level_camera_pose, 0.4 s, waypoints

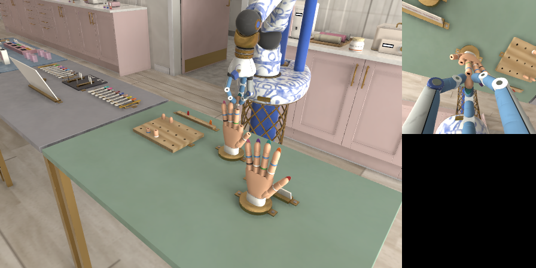R 135 392 949, -3 100 3, -62 -4 78, 12, tips 0 -14 146, 12 7 146, -12 7 146. Base. Camera 622, 1 49 87, 100 -2 0
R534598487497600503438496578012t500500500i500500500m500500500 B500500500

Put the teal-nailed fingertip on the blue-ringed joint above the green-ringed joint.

R534600488496600503445495583000t500514493i480489487m518490489
